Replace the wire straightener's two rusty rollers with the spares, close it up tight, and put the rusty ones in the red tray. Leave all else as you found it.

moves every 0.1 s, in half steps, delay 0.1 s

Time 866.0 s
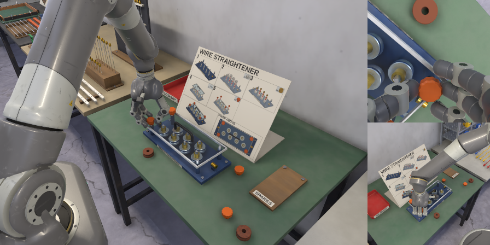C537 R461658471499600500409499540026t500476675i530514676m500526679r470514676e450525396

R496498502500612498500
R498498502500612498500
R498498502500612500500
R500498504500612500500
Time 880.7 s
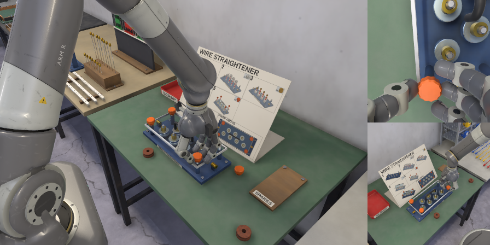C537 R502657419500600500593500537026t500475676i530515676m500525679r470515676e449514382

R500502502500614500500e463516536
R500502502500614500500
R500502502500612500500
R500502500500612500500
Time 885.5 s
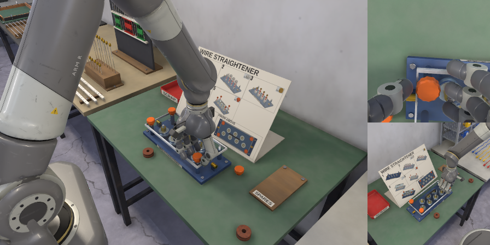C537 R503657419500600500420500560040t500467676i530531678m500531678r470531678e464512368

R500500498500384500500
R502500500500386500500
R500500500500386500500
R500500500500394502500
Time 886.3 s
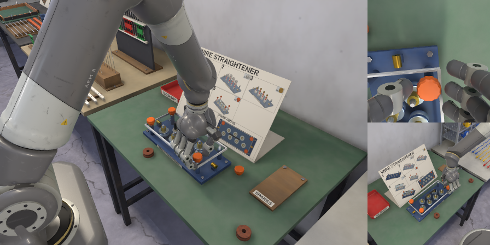C537 R503657419500600500414500449040t500467676i530531678m500531678r470531678e472514362

Rt500505500i500496500m500495500r500496500
Rt500512500i500488500m500488500r500488500
hold
Rt500504499i500499500m500498499r500498500
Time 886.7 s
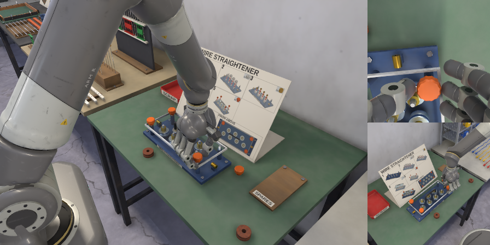C537 R503657419500600500414500450028t500474677i530522678m500525679r470522678e472514362

Rt500506497i500501499m500497498r500500499
Rt500510495i500500498m500494497r500499498
R498500498500504500500
R498500498500530500500t500511496i500496499m500492498r500496499
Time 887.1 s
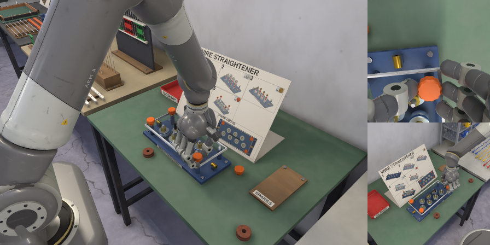C537 R503657419500600500413500451027t500475675i530522676m500525678r470521677e472514362

R498500498500562500500
R498498498500588500500
R498498498500606500500t500510497m500491498
R498500498500612500500
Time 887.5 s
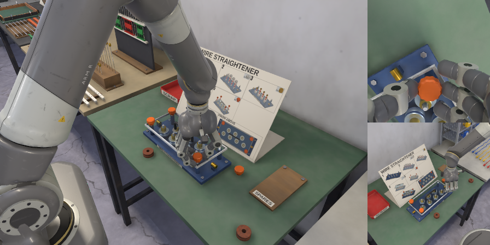C537 R503658419499600500401499510027t500475675i530519676m500525678r470518676e468513365

R496498498500612500500
R496498500498614500500
R496500500498614500500e467498530
R498500500500614498500t500511497
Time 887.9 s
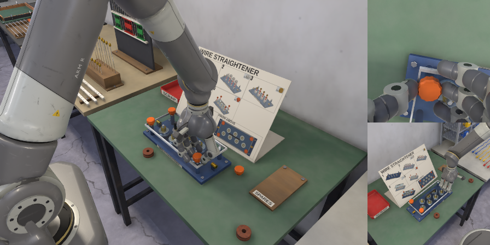C537 R503658419499600500443500582027t500475675i530519676m500525678r470518676e463513370

R498498500500612498500
R498498500500612500500
R498500502500614500500
R498500502500614500500m500490497
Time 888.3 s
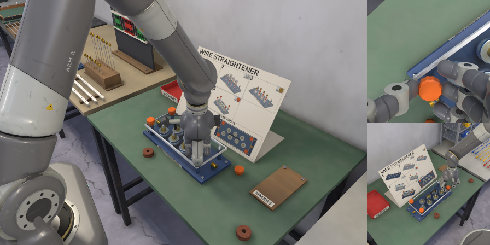C537 R503658419500600500525500597027t500476676i530519676m500526679r470518676e457513375

R498500502500612500500
R500500504500612500500
R500500504500614500500e465508534
R500500502500612500500
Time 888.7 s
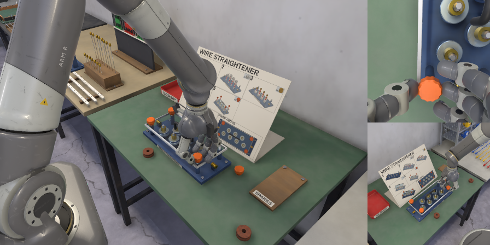C537 R502658419500600500590500544026t500476676i530519676m500526678r470518676e450514381

R502500502498612500500
R502500502498612500500
R502500502500612500500
R502500500500612498500
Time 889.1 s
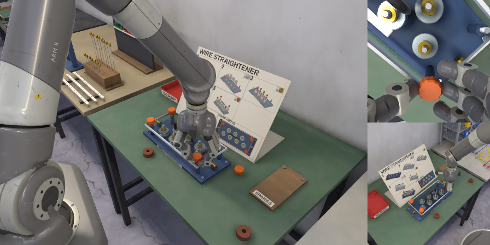C537 R502658419499600500592501461027t500476676i530519676m500526678r470518676e443516387

R502500500500612498500
R502500498500612500500
R502500498500612500500e460526538
R502500498500612500500
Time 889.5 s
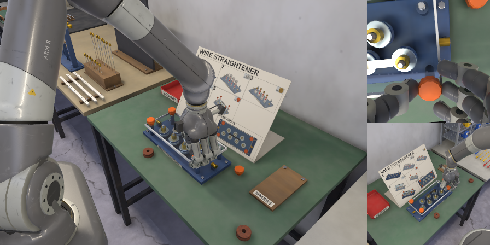C537 R502658419500600500531500405027t500476676i530519676m500526678r470518676e435521395

R502500498500612500500
R502500496500612500500
R500500496498612500500
R500500496498612500500
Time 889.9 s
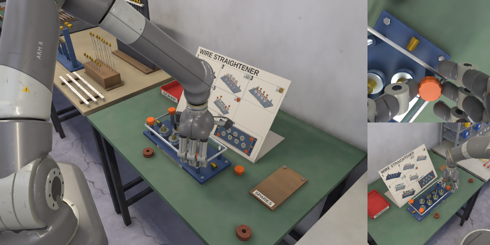C537 R503658419500600500448500415027t500476676i530519676m500526678r470518676e426528403

R500500496500612500500
R498500496500612500500
R498500496500604500500
R498500498500564500500
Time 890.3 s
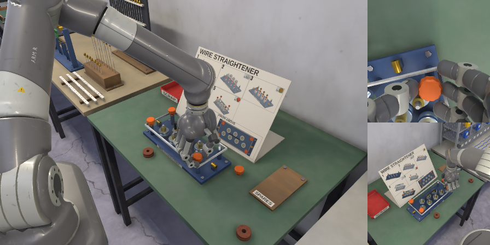C537 R503658419500600500402500481027t500476676i530519676m500526678r470518676e417539411

hold
R498500498498502500500
hold
hold
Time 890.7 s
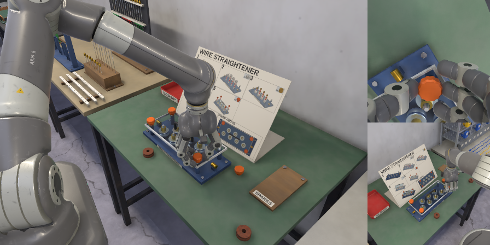C537 R503658419500600500400500491027t500476676i530519676m500526678r470518676e416541412

Rt500507497m500492498
R498500498500496502500t500502499m500497499
R498500498500488500500t500499500i500501500m500501500r500501500
R498500498500474500500t500498500i500502500m500502500r500502500
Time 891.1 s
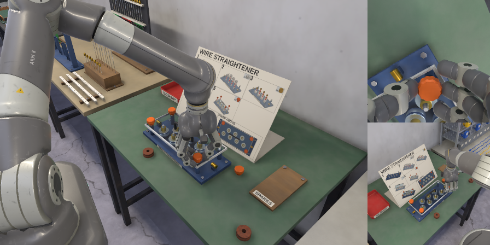C537 R503658419500600500401500487028t500474676i530519676m500526678r470518676e417541412

R498500498500438500500t500497500i500504500m500504500r500504500
R498500500500402500500t500496500i500505500m500505500r500505500
R500500498500388500500t500494500i500508501r500509501
R500498498500386500500i500507502m500501500r500508502
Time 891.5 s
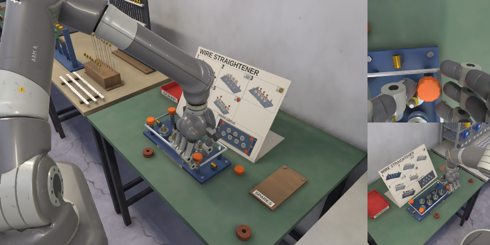C537 R503658419500600500429500430037t500470676i530524676m500531679r470523676e423532406

R500498500500386502500t500497500i500506502r500507502
R500498500500384502500r500504501
R500500500500384500500
R500500500500386500500i500501500
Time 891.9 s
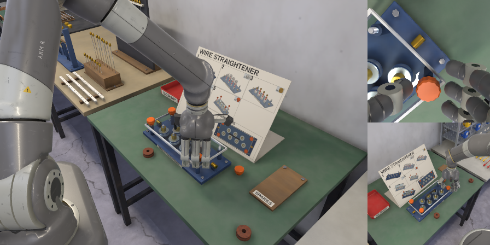C537 R503658419500600500509500400040t500467676i530530678m500531679r470530678e433522397

R500498500500386500500
R500498500502386500500
R500500498500386502500e535482468
R500500500500386502500
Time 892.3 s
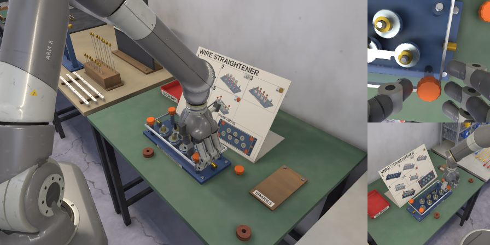C537 R503658419500600500583500444040t500467676i530530678m500531679r470530678e441517389

R500500502500386500500
R500498498500386500500
R500498498500386500500
R500500500500386502500
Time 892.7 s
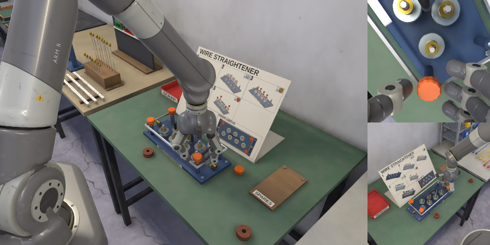C537 R503658419500600500596500528040t500467676i530530678m500531679r470530678e449514382

R500500500500386502500
R500500500500386500500
R500500500500386500500e526496479
R500500500500386502500
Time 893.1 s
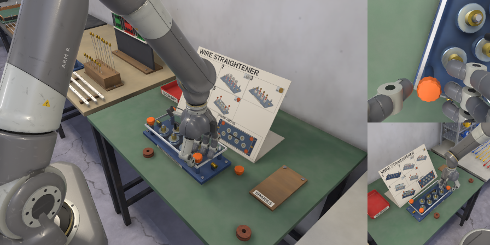C537 R503658419500600500539500592040t500467676i530530678m500531679r470530678e455513376

R500500500500386502500
R502500500500386500500
R500500500500384500500
R500500500500386500500
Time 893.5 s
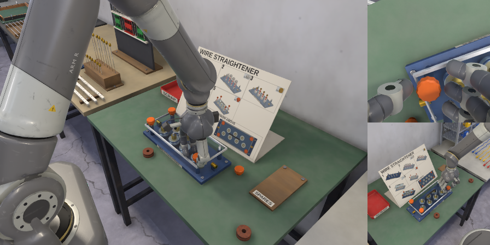C537 R503658419500600500453500588040t500467676i530530678m500531679r470530678e462513371

R500500498500386502500e522500478
R500500498500386502500
R500500500500386500500
R500500500502386500500
